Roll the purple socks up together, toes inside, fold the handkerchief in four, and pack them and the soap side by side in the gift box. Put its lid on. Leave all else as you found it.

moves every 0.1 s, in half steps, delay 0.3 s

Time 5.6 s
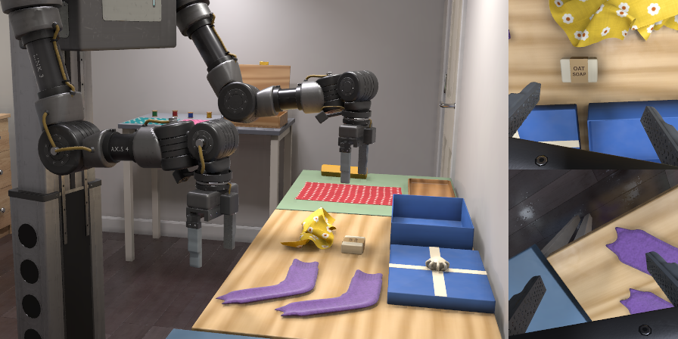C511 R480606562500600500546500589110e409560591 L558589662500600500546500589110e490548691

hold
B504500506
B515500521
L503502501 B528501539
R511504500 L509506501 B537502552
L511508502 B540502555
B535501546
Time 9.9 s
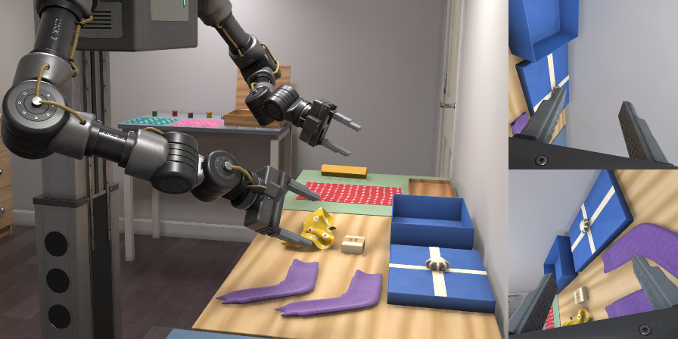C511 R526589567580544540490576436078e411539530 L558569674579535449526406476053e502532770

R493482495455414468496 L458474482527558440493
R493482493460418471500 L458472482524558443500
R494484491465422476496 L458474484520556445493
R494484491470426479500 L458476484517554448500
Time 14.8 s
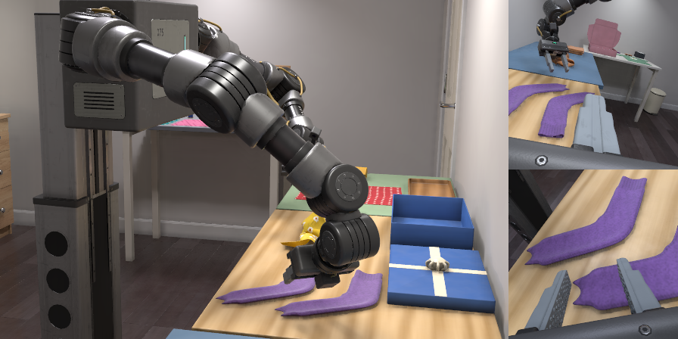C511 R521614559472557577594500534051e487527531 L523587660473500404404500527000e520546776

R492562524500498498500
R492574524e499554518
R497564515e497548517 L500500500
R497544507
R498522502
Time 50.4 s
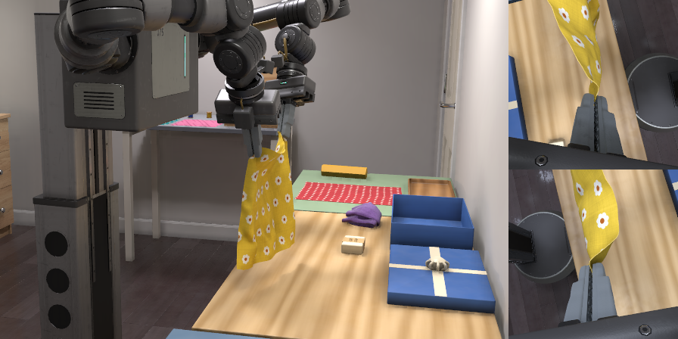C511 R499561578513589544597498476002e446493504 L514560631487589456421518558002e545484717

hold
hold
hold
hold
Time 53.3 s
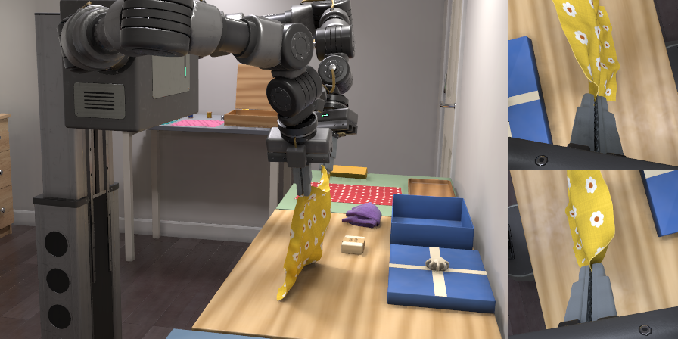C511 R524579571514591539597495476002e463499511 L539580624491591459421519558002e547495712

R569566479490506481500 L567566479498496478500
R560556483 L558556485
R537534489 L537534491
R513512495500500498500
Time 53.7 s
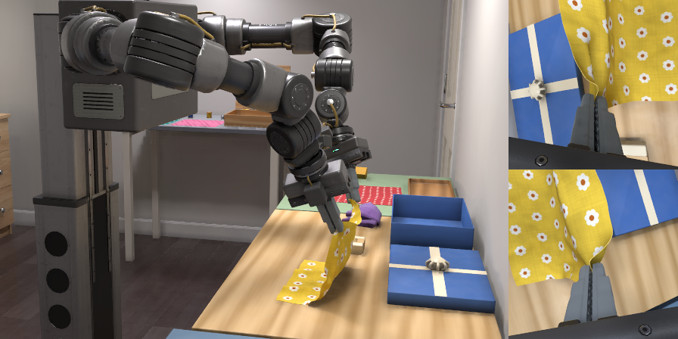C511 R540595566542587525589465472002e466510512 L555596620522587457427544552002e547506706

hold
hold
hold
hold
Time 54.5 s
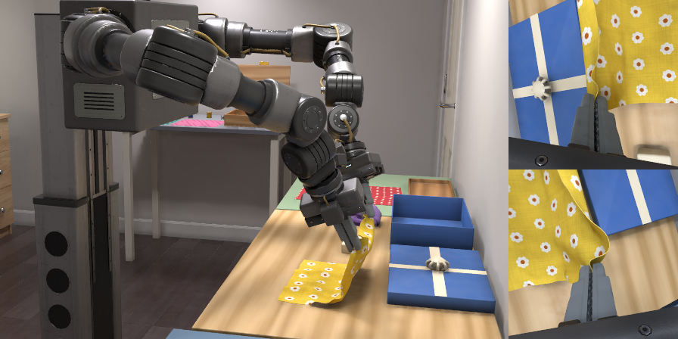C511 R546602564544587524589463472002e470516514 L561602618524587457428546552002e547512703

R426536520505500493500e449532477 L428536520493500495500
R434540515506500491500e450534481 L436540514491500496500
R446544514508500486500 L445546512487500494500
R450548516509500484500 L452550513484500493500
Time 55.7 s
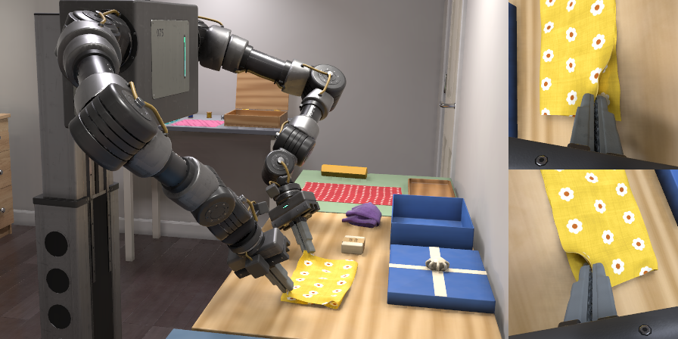C511 R516627575556576533583452470006e447538508 L530627629533577445431559541008e543541715

R484494491 L492494514
R473488485 L486488525500500500503
R470472483 L485472541
R479456486 L487456558500500500506
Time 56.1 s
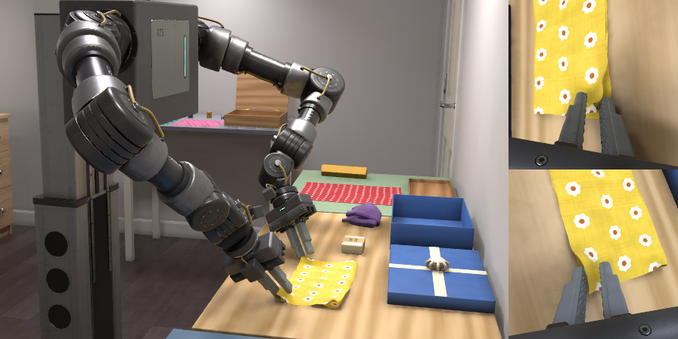C511 R514628575556576532583452470016e446539508 L529628630533576445431560541016e543543716

R496436491 L502436575e514444575
R511428494 L518424586500500500505e510432598
R518438497 L528426584
R519456503501502504503 L531438578500502502500e490444606
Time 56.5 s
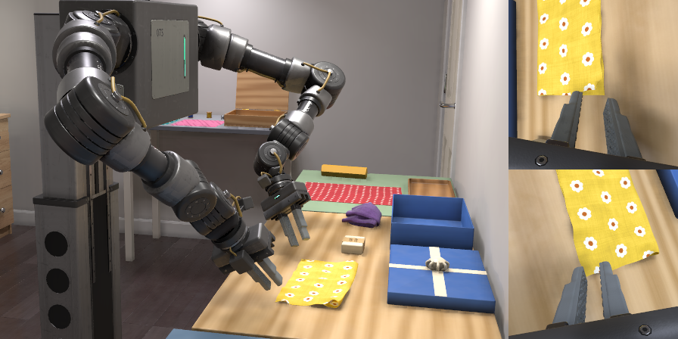C511 R509621571556576532582452470016e439535505 L526621639533577445431559541025e544540723

R524480522507514513500 L537452564501502506500
R533496545511528524505e594488523 L543464553504502509500
R542506571515544536500e644488550 L547476542507504515500
R551508584516556542500 L549480535508506519500e490450543
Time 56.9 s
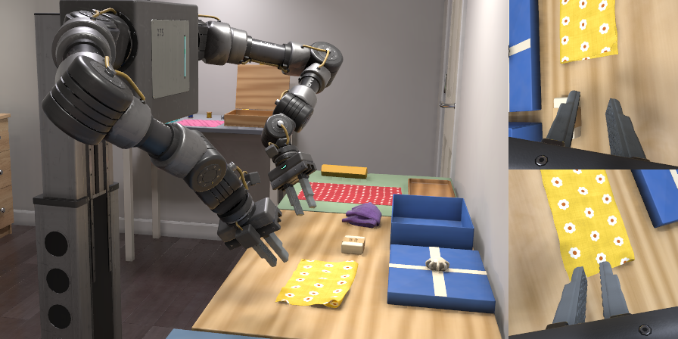C511 R512610571555577532583454468019e439528503 L531607656532577444431559542030e544527743

R554508594514564544500e670500600 L549484531508506521500e490464532
R556506599511570545500e657526619 L546484528510504520500
R552506604511574547505e642530638 L545484524510504520500
R558508611507584548500e639514665 L547484522511506524500
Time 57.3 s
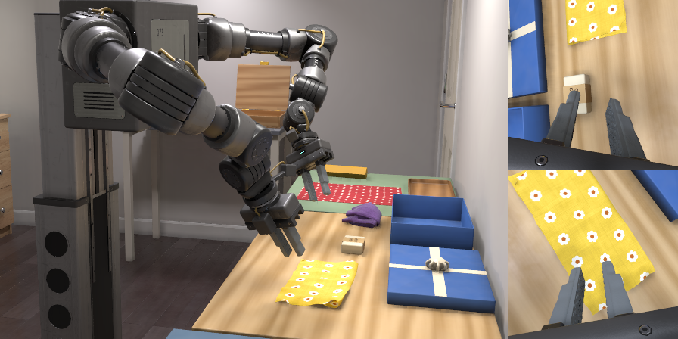C511 R521611586544586525576479439021e464526512 L540602664522582447426550546030e541515755

R562508625501596551500e637482696 L551486521511508526500
R560506625496596545500e617456710 L550488519511506526500
R554504612491586536504e582448698 L542490518511506524500
R540500582490564524500e548460658 L529490511509504517500
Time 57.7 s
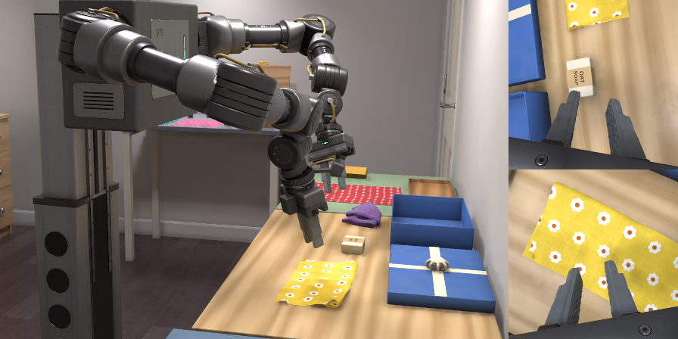C511 R532613608523597512535503406026e493530539 L550598669506587452421534552030e540507757

R525498554493544516500e526474617 L517494503506502511500
R513498524495522507500e510488561 L508496500
R503500507498508502500e505496526 L504498499502500502500
L500500500
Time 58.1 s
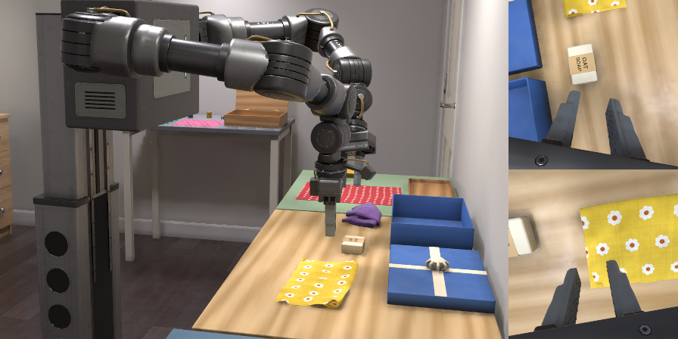C511 R542614629502600499481499402030e511521579 L558597673491590457419518556030e542503752

R500500500
hold
hold
R496530489500500500513
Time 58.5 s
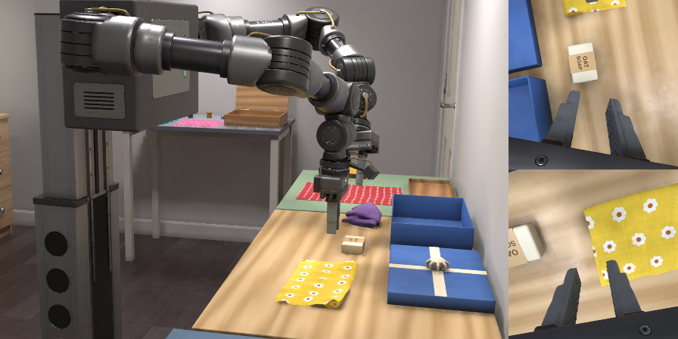C511 R543613630499600498474498403030e512519587 L558596673490590459419516556030e542502751

R494560479500502500522
R493580475
R496574478
R495558487
R497534496
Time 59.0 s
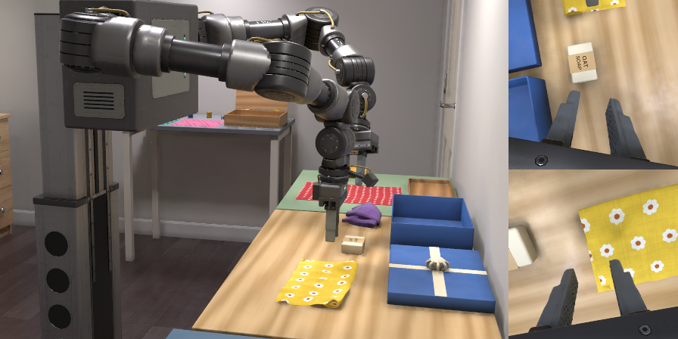C511 R542619629499600498474497403043e512524586 L558596673490590459419516556030e542502751

R500514502
R500502500500500500491
hold
R499502496500500500483
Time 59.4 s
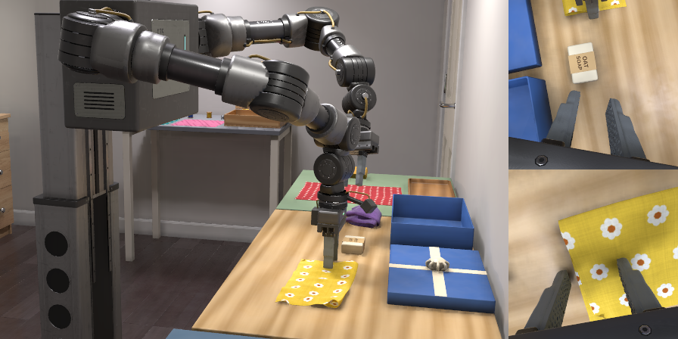C511 R542631626499600498473498404052e510532586 L558597673490590459419516556030e542502751

R499502494
R496502491500500500490
R495502487
R495502487500500500490
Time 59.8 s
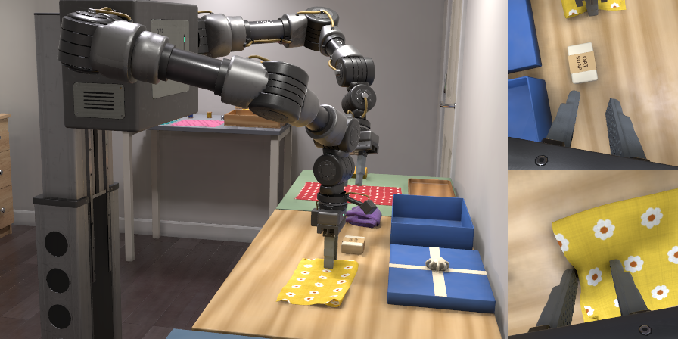C511 R542631625499600497474497404031e510532586 L558597673490590459419516556030e542502751

R495502487500502500490
R495502487500502500494
R496502489500500500494
R498502490
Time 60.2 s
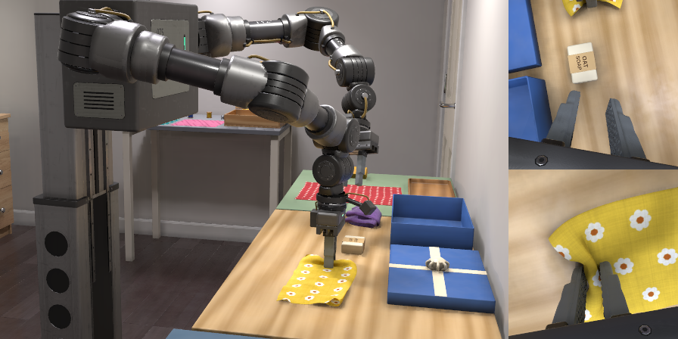C511 R541631623499600497474497404012e510531583 L558596673490590459419516556030e542502751

R499502492
R499498494
R499486494
R496468491502500500500
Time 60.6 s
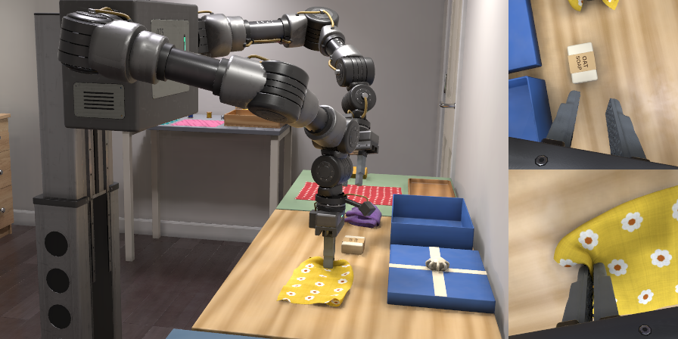C511 R540631621499600498473497404004e510531581 L558596673490590459419516556030e542502751

R494440481504500499500
R491424475504500499500
R494444481
hold
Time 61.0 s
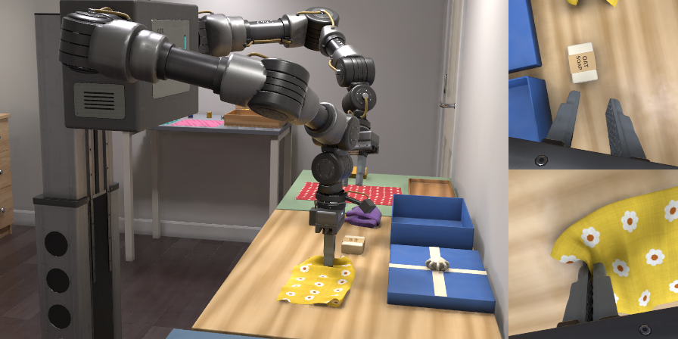C511 R540629620500600498473498404003e510529578 L558597673490590459419516556030e542502751

R500498500
hold
hold
R494476477506500499500
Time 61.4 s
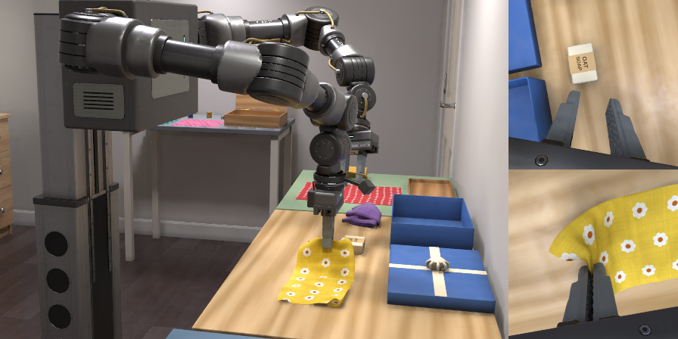C511 R539618616500600500473500404003e509522571 L558596673490591459419516556030e542502751

R487454452513500495500
R481454432521500494500e457470380
R478474427527500493500
R477488423531500490500
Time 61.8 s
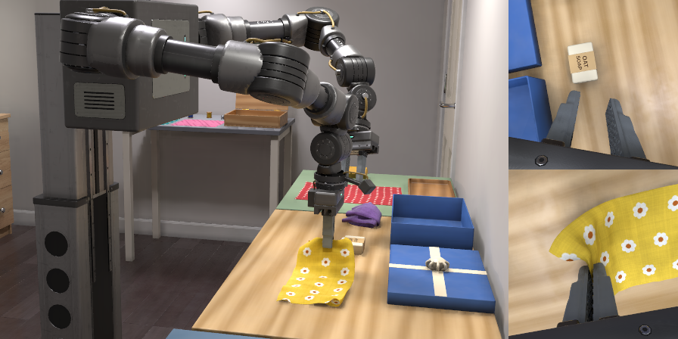C511 R539617616500600501473501404003e509522569 L558597673490590459419516556030e542502751

R475496423537500489500
R475508423541500488500
R478520427543500490500
R482536436539500491500
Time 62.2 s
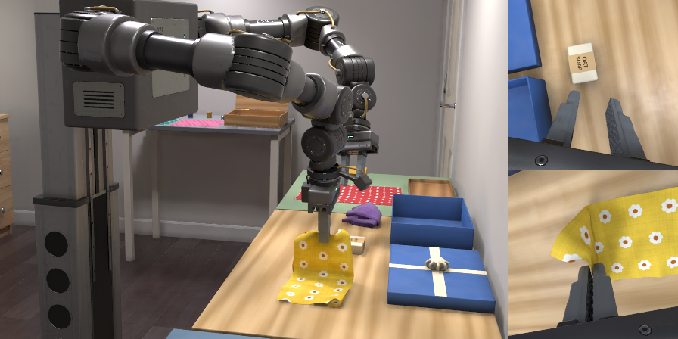C511 R535610601505598518474519405003e498518543 L558597673490590459419516557030e543502751

R484546446535500489500
R488558459531500490500
R492560469527500491517
R494552479519502494500
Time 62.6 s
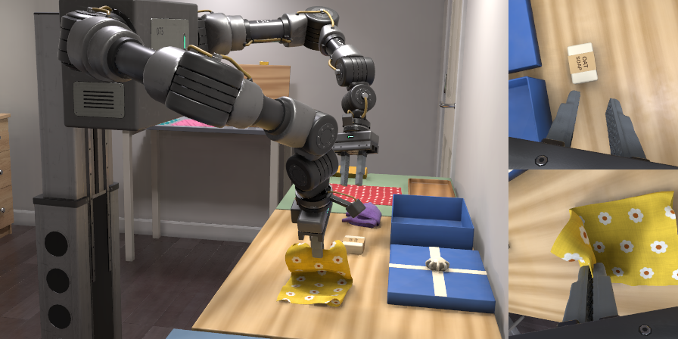C511 R531614586512589544476546415003e477526522 L558596673490591459419516556030e542502751

R495536485511502496500
R496518491
hold
R497500496500500500500
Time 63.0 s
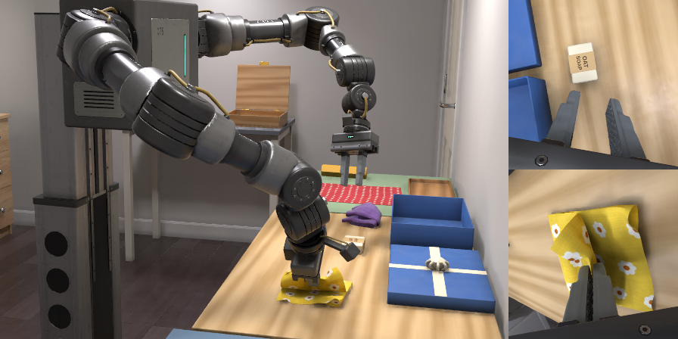C511 R529625579517578560479562425008e468537517 L558596673490590459419516556030e542502751

R497496493
R491488473
R487472454500500500505
R483440442
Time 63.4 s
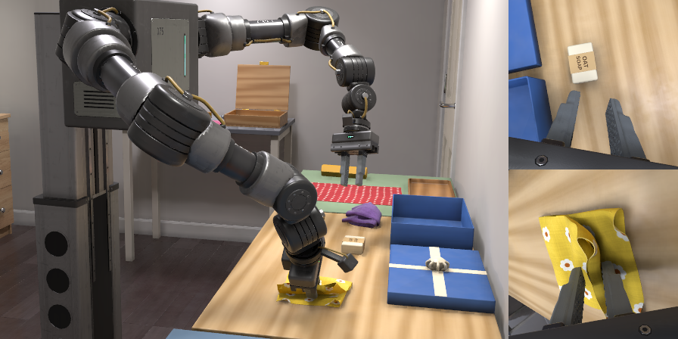C511 R528627578518577562479564426020e466538517 L558596673490590459419516556030e542502751

R483412442500500500510e464436462
R484400450
R487410462
R492444479
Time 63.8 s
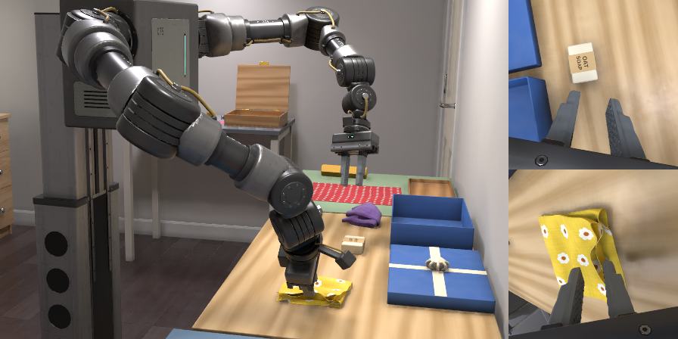C511 R526621570518577562479564426025e462534513 L558597673490590459419516556030e543502751

hold
R500500500
hold
hold
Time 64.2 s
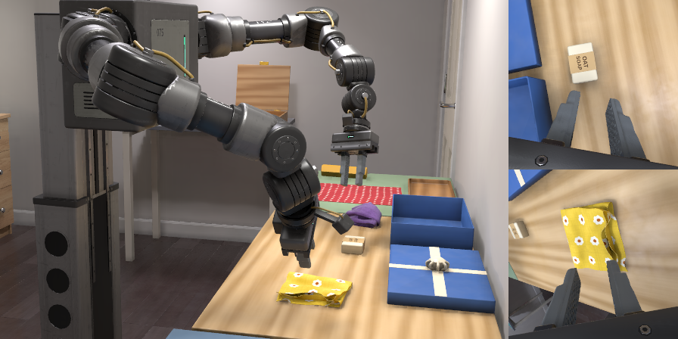C511 R524604561518577562479564426030e455522507 L558596673490590459419517556030e542502751

B503500495
B513500481
L502500498 B526499461
R505504495 L507504495 B536498442
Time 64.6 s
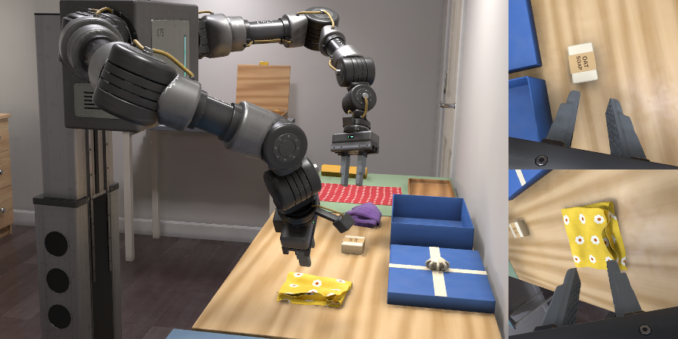C511 R524604561518577562479564426030e455522507 L558597673490590459419516556030e542502751

L508506490500502502500 B538497434
R500504492 L502502491 B534497440
B525498456
R492492507 B512499478
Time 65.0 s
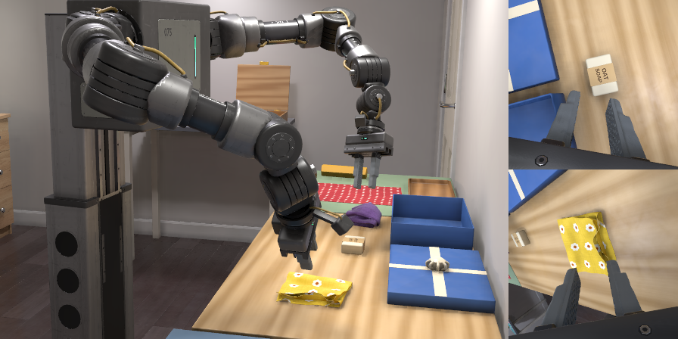C511 R524604551522577560474564428030e452522502 L568596660487590459424517562030e558502738

L496496512
R500494511 L498498512
hold
hold
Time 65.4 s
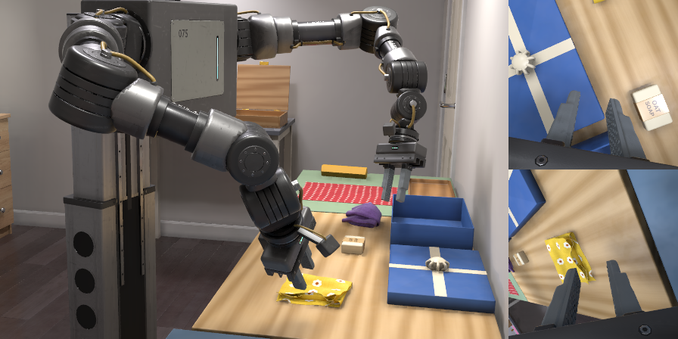C511 R520605534530576557465565432030e442522496 L577597636481590462433516572030e577502716

R502504495
hold
hold
hold
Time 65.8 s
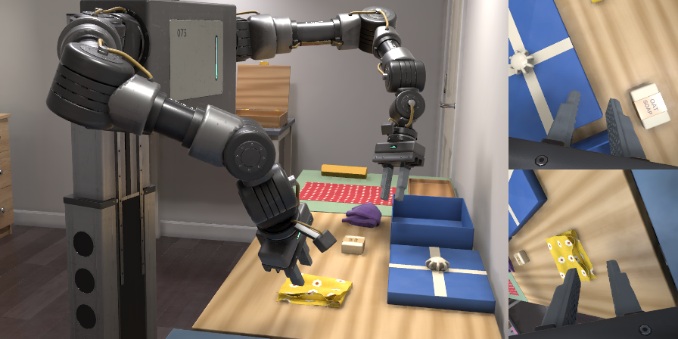C511 R520604536530577557465564432030e442522496 L577597637481590462433516572030e577502717

hold
hold
L493502492503490503500 B500500500
L483506485509478507500
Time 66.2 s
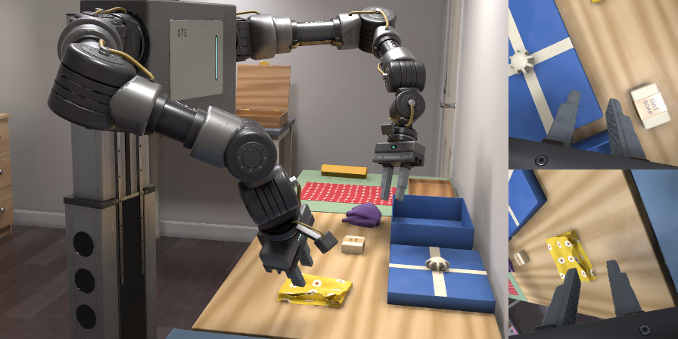C511 R520604536530577557465564432030e442522496 L576596638481590461432516572030e577502717

L468512474515462511500
L457516464521446515500
L444522452527428517500
L435524442531414518503
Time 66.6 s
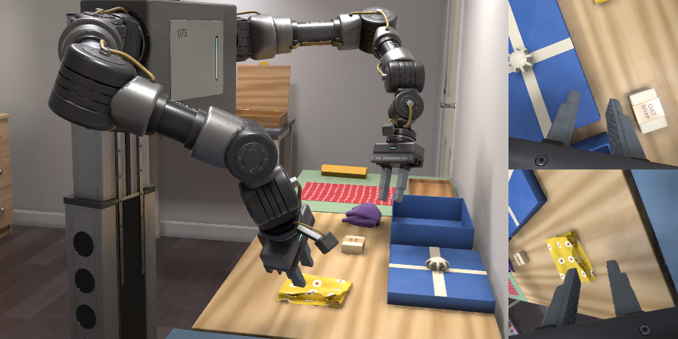C511 R521604536529577557465564432030e443522496 L575597636482591463427513567030e577503716

L424526436534402519500e494522384
Re502500499 L423526434533396517500e484520371
L420528431533392512500
L422528430531390507500
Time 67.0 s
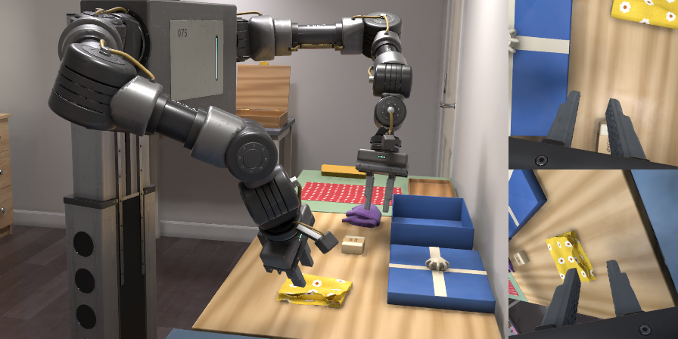C511 R521604535529577557465564432030e442522496 L565601627486595471404494527030e578506701

L424528436528394504500
L430524440522402502500
L438520450518414497500
L448518457516426496500
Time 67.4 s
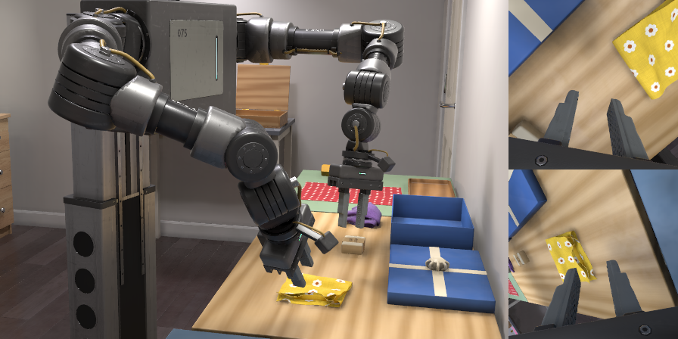C511 R521604535530577557465564432030e442522496 L549607613493599486413487452033e573512674

L464512469511448495500e457514438
L475508480506466498500e469500456
L488504492502482499500e484494476
L497502497e494496490
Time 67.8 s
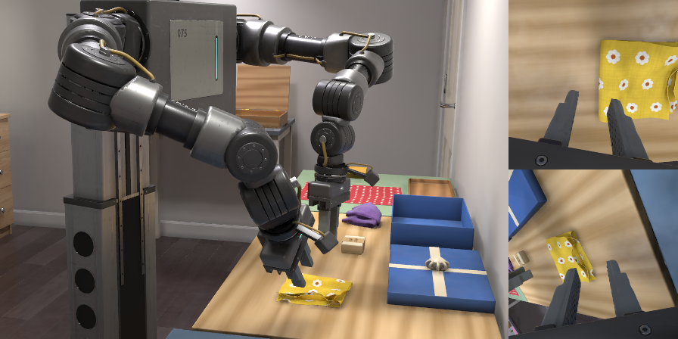C511 R521604535530577557465564432030e443522496 L536611602499600497457497410033e563519653

hold
hold
hold
L500530500496500500500
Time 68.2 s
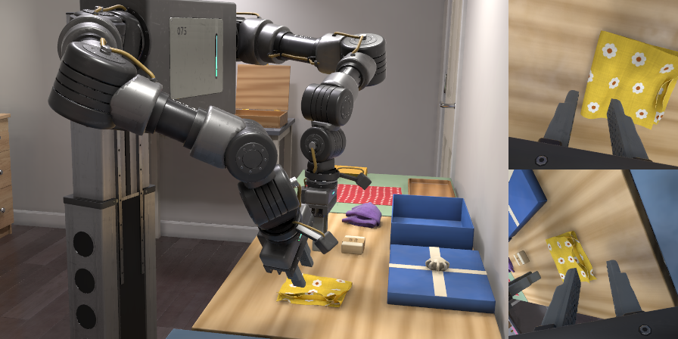C511 R521604535530577557465564432030e443522496 L533613599500600500473500404033e559518647

L503562501494500500500
L503580503493500503500
L503576501
L500558500496500500500
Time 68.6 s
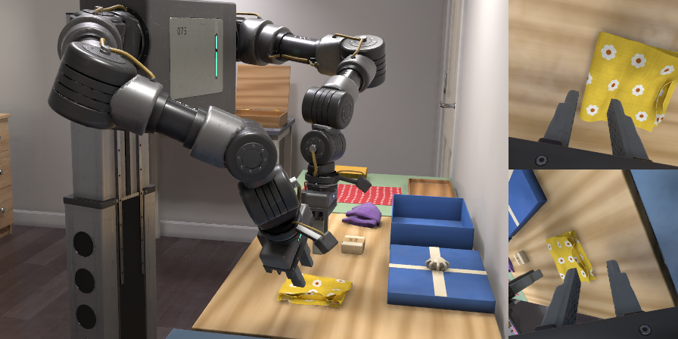C511 R520604535530577557465564432030e443522496 L533617599500600499473499404033e559520648

L497534499
hold
L500502500500500500494
L499500498
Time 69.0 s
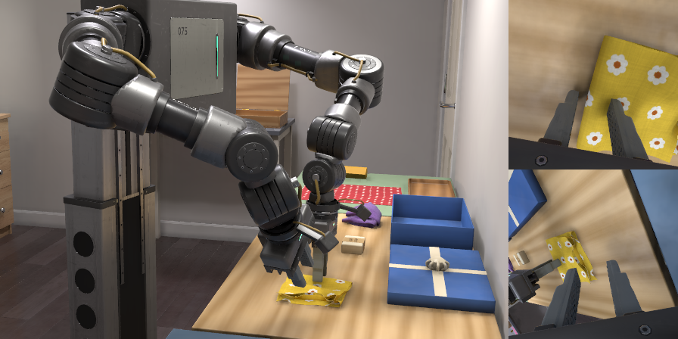C511 R521604535529577557465564432030e443522496 L534630599499600495473495404033e558531649

L498500496500500500484
L497500493
L498500490500500500491
L495500489500500500491
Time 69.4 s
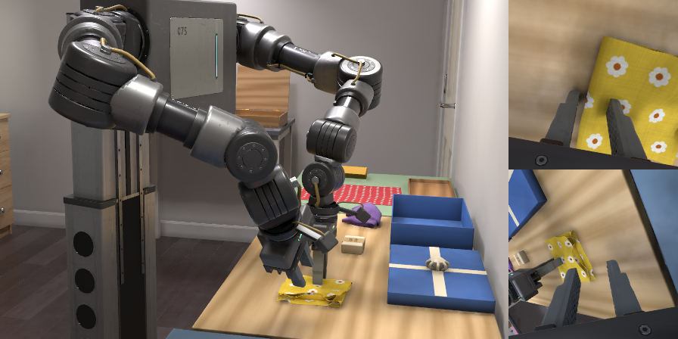C511 R521604535530577557465564432030e443522496 L533631599499600495473495404024e558532649

L496500491
L497500493500500500495
L500500494
hold
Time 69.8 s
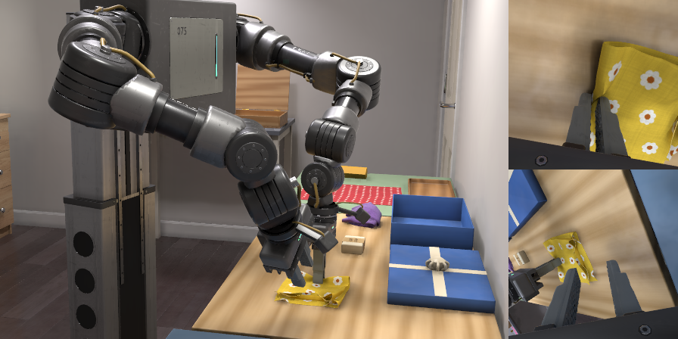C511 R520604535530577557465564432030e443522496 L533631597499600495473495404007e556532648

hold
L501508502
hold
hold
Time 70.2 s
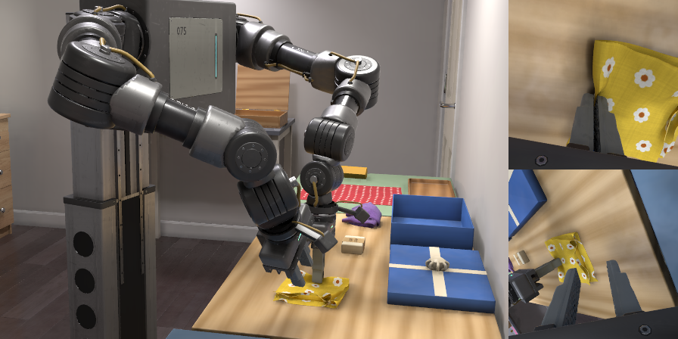C511 R520604535530577557465564432030e443522496 L532630595499600495473495404003e556531647

L498498496
L495484489
L494464479
L491444473
L490434471
L494432479
